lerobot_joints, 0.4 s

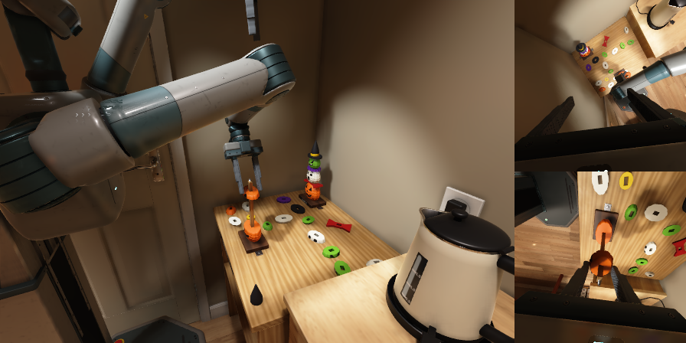R joints 107 -5 -114 93 -71 95 4, 504 6 222, -3 -50 -86, 100 -7 0, 54. L joints 152 -16 147 48 33 109 140, 612 181 713, 6 -3 -100, -48 -88 0, 128. Torso joints 712. Base. Camera 253 -659 577, 36 85 -38, 92 -40 -3
{"right_j1.pos": 107.3, "right_j2.pos": -4.5, "right_j3.pos": -113.5, "right_j4.pos": 93.4, "right_j5.pos": -70.6, "right_j6.pos": 95.2, "right_j7.pos": 4.1, "right_grip.pos": 42, "left_j1.pos": 151.7, "left_j2.pos": -16.1, "left_j3.pos": 146.5, "left_j4.pos": 47.7, "left_j5.pos": 33.0, "left_j6.pos": 108.8, "left_j7.pos": 139.6, "left_grip.pos": 100, "t1.pos": 711.8, "forward.pos": 0.0, "left.pos": 0.0, "turn_left.pos": 0.0}

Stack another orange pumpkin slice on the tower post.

{"right_j1.pos": 98.2, "right_j2.pos": -7.1, "right_j3.pos": -120.3, "right_j4.pos": 90.4, "right_j5.pos": -77.7, "right_j6.pos": 88.8, "right_j7.pos": 5.7, "right_grip.pos": 38, "left_j1.pos": 151.8, "left_j2.pos": -16.2, "left_j3.pos": 146.5, "left_j4.pos": 48.2, "left_j5.pos": 33.0, "left_j6.pos": 108.5, "left_j7.pos": 139.4, "left_grip.pos": 100, "t1.pos": 713.2, "forward.pos": -0.2, "left.pos": 0.0, "turn_left.pos": 0.0}
